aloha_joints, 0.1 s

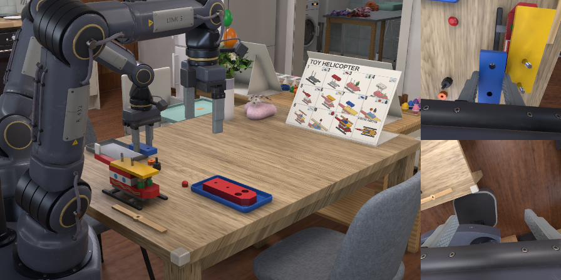R joints -24 5 -6 90 -19 91 19, 386 -203 357, 0 0 -100, 0 -100 0, 110. L joints 10 24 4 101 -26 56 -66, 451 289 136, -1 0 -100, -96 -26 1, 37. Torso joints 465. Base. Camera -161 -1186 693, 47 82 -32, 87 -50 0
[0.173, 0.425, 0.069, 1.761, -0.458, 0.978, -1.149, 0.33, -0.418, 0.095, -0.099, 1.574, -0.323, 1.586, 0.332, 1.00, 0.465, 0.000, 0.000, 0.000]

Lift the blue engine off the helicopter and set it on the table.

[0.194, 0.561, 0.063, 1.593, -0.461, 0.989, -1.188, 0.25, -0.418, 0.093, -0.099, 1.575, -0.323, 1.587, 0.332, 1.00, 0.465, 0.000, 0.000, 0.000]
